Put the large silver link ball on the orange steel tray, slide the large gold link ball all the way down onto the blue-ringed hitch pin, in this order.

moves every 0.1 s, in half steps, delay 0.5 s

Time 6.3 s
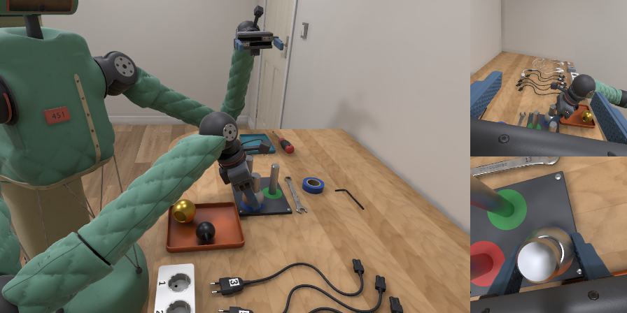C528 R520616409544589507515500401055e413615324 L522530481517507402402507484110e489636590

R496428499
R496432499
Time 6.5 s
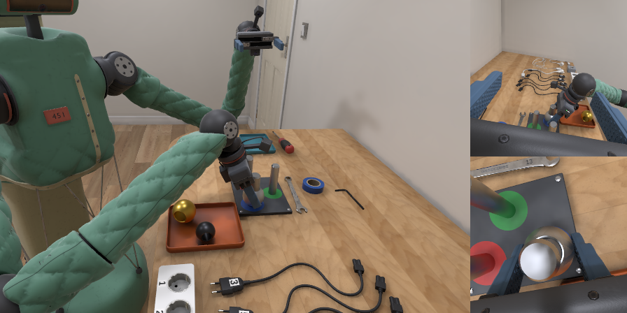C528 R520614409544589507514500401055e414614324 L522530481517507402402507484110e489636590

R494434499500498498500
R489446494500496498500
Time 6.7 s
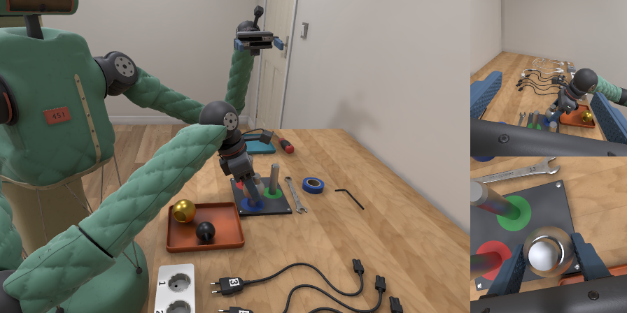C528 R520608409544589507515500401055e415611324 L522530481517507402402507484110e489636590

R482460485500492498500
R470488471500486500500e474512482
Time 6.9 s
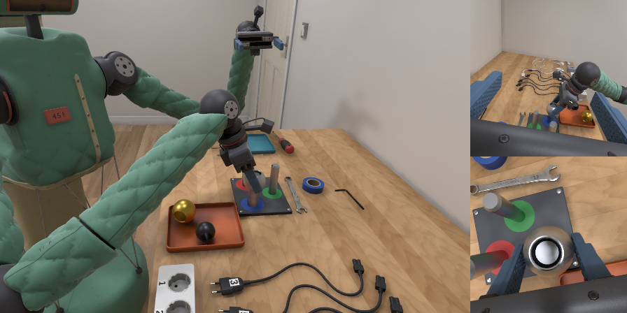C528 R520601409544589507514500401055e417607324 L522530481517507402402507484110e489636590

R457512460500480500500
R446534452500476500500
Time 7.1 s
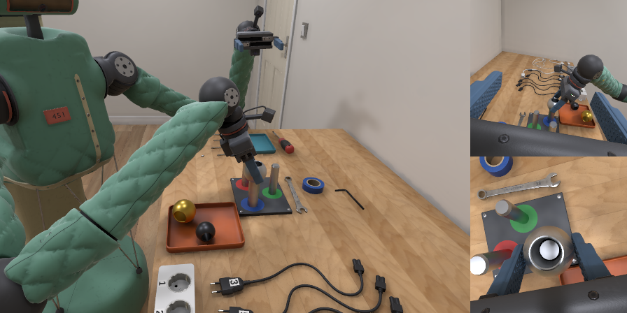C528 R520595409544589507514500401055e419603324 L522530481517507402402507484110e489636590

R439544445498472500500
R441546449500474500500
